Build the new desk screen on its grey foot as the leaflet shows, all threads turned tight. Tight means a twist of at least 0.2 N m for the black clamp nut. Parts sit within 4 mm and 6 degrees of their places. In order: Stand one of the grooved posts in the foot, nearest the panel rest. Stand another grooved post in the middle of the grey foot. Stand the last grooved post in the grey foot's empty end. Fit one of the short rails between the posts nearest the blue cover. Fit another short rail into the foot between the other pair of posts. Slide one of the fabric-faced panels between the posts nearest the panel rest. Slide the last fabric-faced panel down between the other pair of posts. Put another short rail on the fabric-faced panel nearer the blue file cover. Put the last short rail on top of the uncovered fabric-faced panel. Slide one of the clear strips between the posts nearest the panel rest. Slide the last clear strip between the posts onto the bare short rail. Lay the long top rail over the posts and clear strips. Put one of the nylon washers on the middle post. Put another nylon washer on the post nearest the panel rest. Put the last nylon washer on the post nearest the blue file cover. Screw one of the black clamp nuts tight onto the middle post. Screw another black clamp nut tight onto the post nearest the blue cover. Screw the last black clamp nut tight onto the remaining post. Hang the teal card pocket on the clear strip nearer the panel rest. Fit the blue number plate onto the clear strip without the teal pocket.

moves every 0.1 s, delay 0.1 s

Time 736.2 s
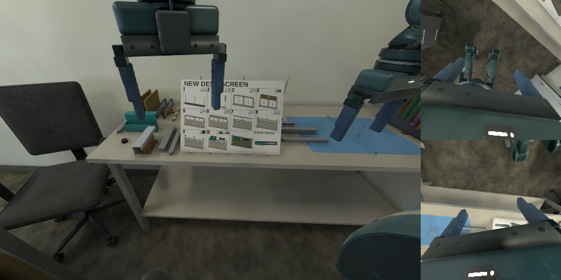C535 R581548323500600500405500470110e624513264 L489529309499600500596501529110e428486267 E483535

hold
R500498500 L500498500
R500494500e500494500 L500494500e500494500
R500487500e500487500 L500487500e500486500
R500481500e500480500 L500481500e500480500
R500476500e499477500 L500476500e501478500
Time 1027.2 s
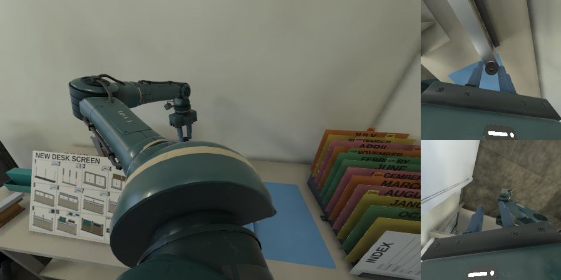C531 R579578149501600498411500454034e529545097 L473591401500600499564500577034e438526335 E580531

L500499500499442500500
L500500500500442500500
L500500500500442500500
L500500500500444500500
L500500500500453500500
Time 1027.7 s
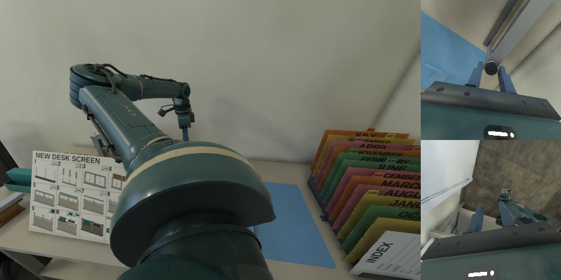C531 R579578149501600498411500454034e529545097 L473590401501600499458501591034e441519335 E580531

L500500500500468500487
L500500500500493500500
L500500500500517500500
L501500500500539500500
L500500500500551500493
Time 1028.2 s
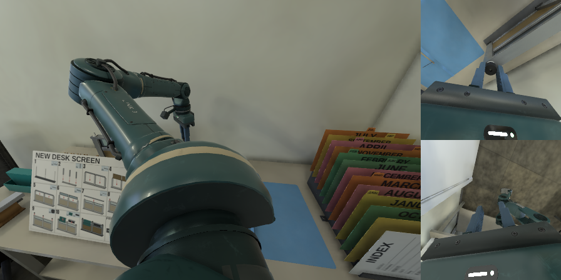C531 R579578149501600498411500454034e529545097 L473590401501600499450501587025e442517335 E580531

L501500500500557500500
L501500499500558500500
L501500499500558499500
L501500499500559499500
L501500498500558500500
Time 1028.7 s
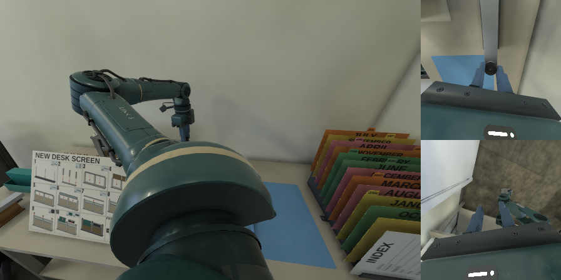C531 R579578149501600498411500454034e529545097 L473590401501600499548501588025e439523335 E580531

L500501498500557500500
L500501498500558499500
L500501498500555499500e496512500
L500501498500542500500
L500501498499528500500
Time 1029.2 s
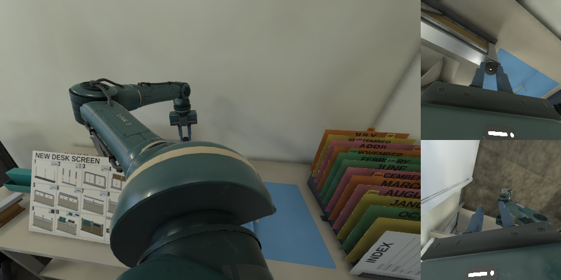C531 R579578149501600498411500454034e529545097 L473590401501600500600499508024e437528335 E580531

L499501498499522500500
L499501499500520500500
L499501499500519500500
L499501499500521500500
L499501499500534500500
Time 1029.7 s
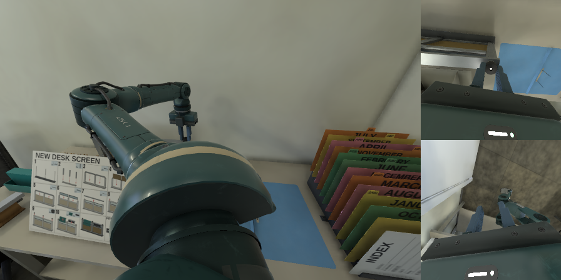C531 R579578149501600498411500454034e529545097 L473590401501600499594499466024e437530335 E580531

L500501499500549500500
L500501499500556500500
L500501499500558500500
L500501499500557500500
L500501499500558499500
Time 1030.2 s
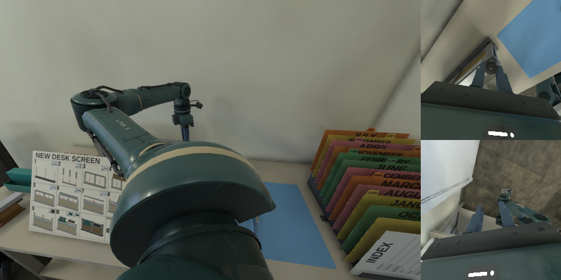C531 R579578149501600498411500454034e529545097 L473590401500600499536499407024e436533335 E580531

L500501499500558499500
L500501499500556499500
L500501499500542500500
L500501498500529500500
L500501498500521500500e498507499
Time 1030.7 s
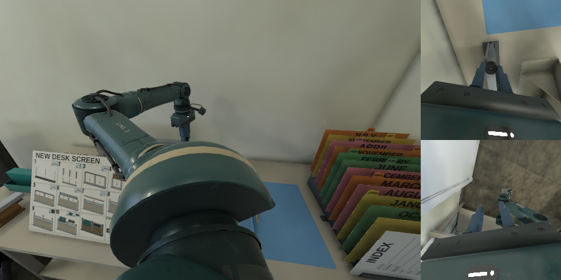C531 R579578149501600498411500454034e529545097 L473590401501600499450500413024e436535335 E580531

L500501498500520500500
L500501499500520500500
L500501498500522500500
L500501498500534500500
L500501498500548499500
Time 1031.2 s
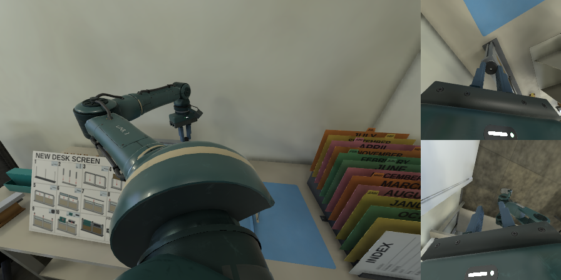C531 R579578149501600498411500454034e528545097 L473591401500600500421500438024e436537336 E580531

L500501498500557499500
L500501498500556499500
L500501498500547500500
L499501498500535500500
L499501498500519500500
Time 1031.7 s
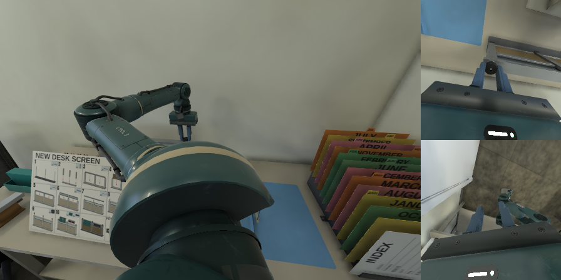C531 R579578149501600498411500454034e528545097 L473591401501600500403501523024e436538336 E580531

hold
L499501498499501500500
hold
hold
L500500500500500500500
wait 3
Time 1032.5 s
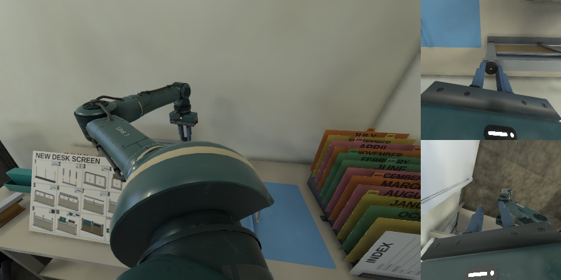C531 R579578149501600498411500454034e529545097 L473591401501600500406501534024e436539336 E580531

L499500499499487500510
L499501498499474500500
L499501498499459500500
L500501499500449500500
L500500500500443501500
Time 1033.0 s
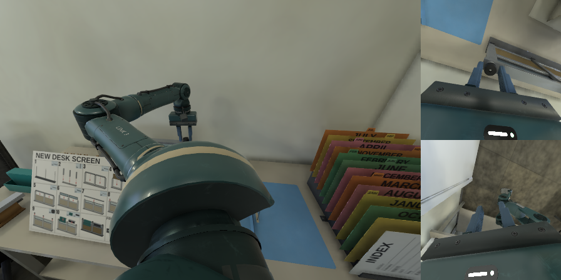C531 R579578149501600498411500454034e529546097 L473591401501600499402501482034e435537335 E580531

L500500500500442501500
L500500501500442500500
L500500500499442500500e500497499
L500500500499442500500
L500500500499442500500
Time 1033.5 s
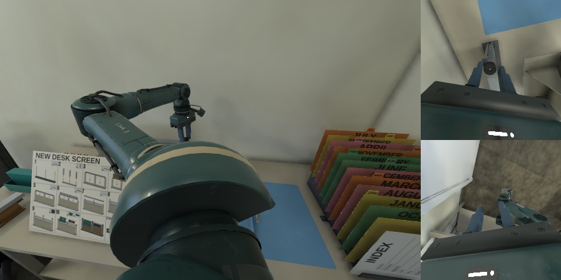C531 R579578149501600498411500454034e529545097 L473591401501600499465500406034e436535335 E580531

L500500500500442501500
L500500500500442501500
L500500500500442500500e501497501
L500500500499442500500
L500500500499442500500
